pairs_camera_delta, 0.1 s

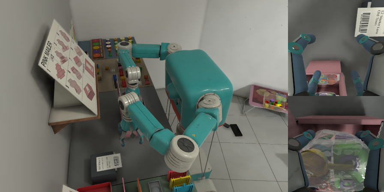R -71 44 1255, -6 78 63, 84 38 -39, 99, tips 0 -57 123, 54 0 123, 0 55 123, -55 0 123. L -62 189 977, -1 77 63, -56 52 -64, 100, tips 0 56 123, 57 0 123, 0 -57 123, -57 0 123. Base. Camera 1721, 0 -77 -64

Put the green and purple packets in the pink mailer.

R: position x=+0 y=+19 z=+15 rotation rx=-0.2 ry=-0.1 rz=+0.0 grip=-15 thumb thumb_x=+0 thumb_y=+2 thumb_z=+1 index index_x=-3 index_y=+0 index_z=+0 middle middle_x=+0 middle_y=-3 middle_z=+0 ring ring_x=+3 ring_y=+0 ring_z=+0 | L: position x=+0 y=+0 z=+0 grip=-1 thumb thumb_x=+0 thumb_y=+0 thumb_z=+0 index index_x=+0 index_y=+0 index_z=+0 middle middle_x=+0 middle_y=+0 middle_z=+0 ring ring_x=+0 ring_y=+0 ring_z=+1 | base forward=+0 left=+0 turn_left=+0.0
